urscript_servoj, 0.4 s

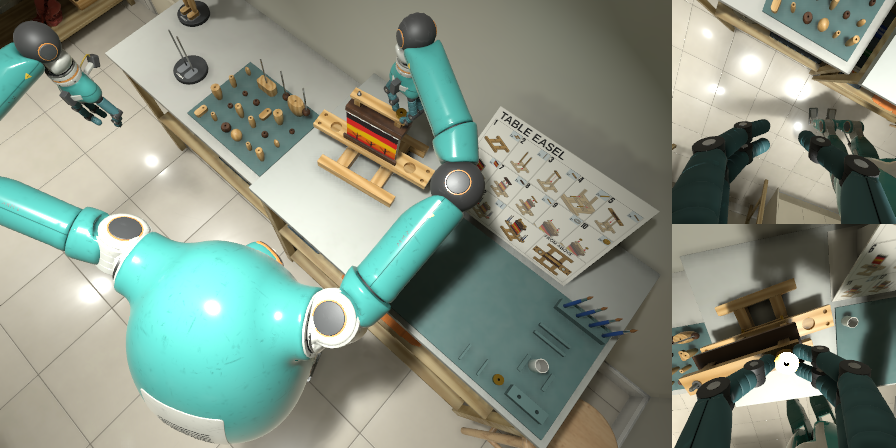R joints 127 58 -83 66 -73 102 -22, 593 -217 285, 1 -1 -100, -51 -86 0, 18, tips 0 -17 145, 12 18 146, -12 19 146. L joints 79 121 -36 110 -59 103 -67, 341 441 302, 0 0 -100, 0 -100 0, 30, tips 0 25 146, 12 -23 147, -12 -23 147. Torso joints 418. Base. Camera -25 -278 1102, 33 13 -93, 32 -95 -2
servoj([2.2208, 1.0186, -1.4427, 1.1593, -1.2662, 1.7799, -0.3851]) # right
rq_move(218) # right
set_thumb([0.000, -0.017, 0.145]) # right
set_index([0.012, 0.018, 0.146]) # right
set_middle([-0.012, 0.019, 0.146]) # right
servoj([1.3863, 2.1129, -0.6227, 1.9247, -1.0257, 1.8032, -1.1677]) # left
rq_move(193) # left
set_thumb([0.000, 0.025, 0.146]) # left
set_index([0.012, -0.023, 0.147]) # left
set_middle([-0.012, -0.023, 0.147]) # left
set_torso([0.418])
set_base([0.000, 0.000, 0.0000])

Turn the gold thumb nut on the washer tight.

servoj([2.2767, 1.0227, -1.5467, 1.1466, -1.2005, 1.7428, 0.4827]) # right
rq_move(248) # right
set_thumb([0.000, -0.015, 0.145]) # right
set_index([0.012, 0.016, 0.146]) # right
set_middle([-0.012, 0.015, 0.145]) # right
servoj([1.3890, 2.1137, -0.6188, 1.9228, -1.0240, 1.8071, -1.1673]) # left
rq_move(194) # left
set_torso([0.417])
